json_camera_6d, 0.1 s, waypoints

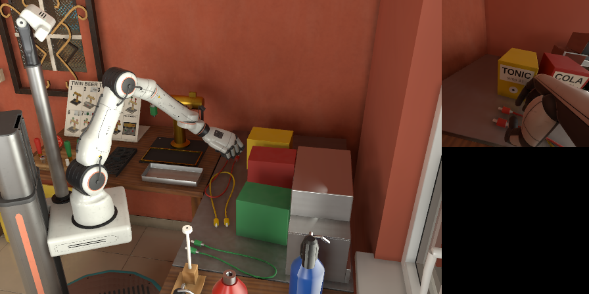R 45 28 2088, 22 59 77, 93 10 -35, 16, tips 24 40 155, 24 93 157, 9 61 105, -14 57 94, -31 56 85. Base. Camera 1072, -2 -88 -48
{"arm": {"position": [0.045, 0.028, 2.088], "rotation": [0.283, -0.799, 0.530, 0.933, 0.101, -0.347], "gripper": 0.016, "thumb": [0.024, 0.040, 0.155], "index": [0.024, 0.093, 0.157], "middle": [0.009, 0.061, 0.105], "ring": [-0.014, 0.057, 0.094], "little": [-0.031, 0.056, 0.085]}, "base": [0.000, 0.000, 0.000]}

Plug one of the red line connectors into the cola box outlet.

{"arm": {"position": [0.044, 0.032, 2.091], "rotation": [0.280, -0.798, 0.533, 0.935, 0.100, -0.341], "gripper": 0.016, "thumb": [0.024, 0.040, 0.155], "index": [0.024, 0.093, 0.157], "middle": [0.009, 0.062, 0.105], "ring": [-0.014, 0.057, 0.093], "little": [-0.030, 0.055, 0.084]}, "base": [0.001, 0.000, -0.001]}
